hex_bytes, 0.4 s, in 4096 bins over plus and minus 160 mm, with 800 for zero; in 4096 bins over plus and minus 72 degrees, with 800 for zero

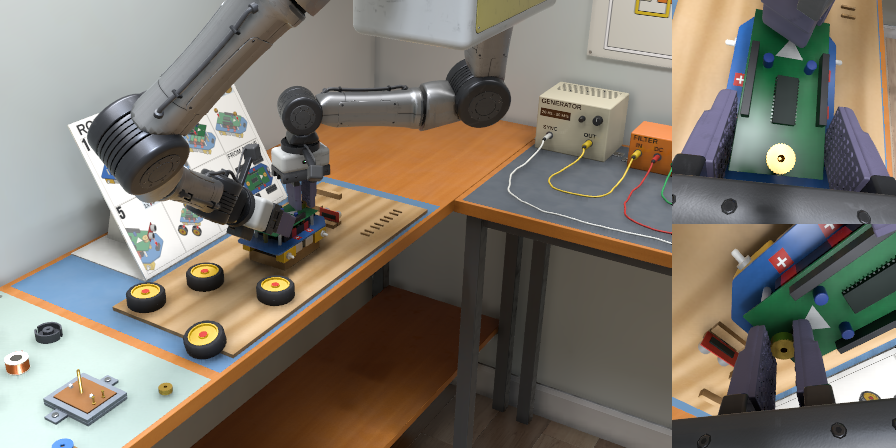R -69 725 1578, 0 100 0, -89 0 -46, 16. L -121 731 1503, 47 58 67, 82 0 -57, 63. Base. Camera 1672, 0 44 90, 100 1 0

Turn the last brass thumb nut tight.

8057F480C7F7802989FED8008008008008008007C4800800800
